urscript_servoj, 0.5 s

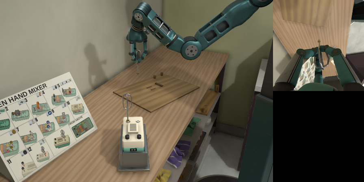R joints -53 42 92 -37 -110 -136, 422 361 292, -2 0 -100, -98 20 2, 0, tips 0 -2 150, 7 4 152, -9 5 152. Torso joints 786. Base. Camera -552 998 702, 75 -49 -45, -55 -84 -1
servoj([-0.9326, 0.7285, 1.6067, -0.6515, -1.9278, -2.3759])
rq_move(255)
set_thumb([0.000, -0.002, 0.150])
set_index([0.007, 0.004, 0.152])
set_middle([-0.009, 0.005, 0.152])
set_torso([0.786])
set_base([0.000, 0.000, 0.0000])

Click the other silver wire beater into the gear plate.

servoj([-1.1855, 0.7364, 1.5546, -0.6633, -1.9305, -2.2909])
rq_move(243)
set_thumb([0.000, 0.005, 0.146])
set_index([-0.016, -0.005, 0.136])
set_middle([0.014, -0.003, 0.137])
set_base([0.000, 0.000, 0.0001])
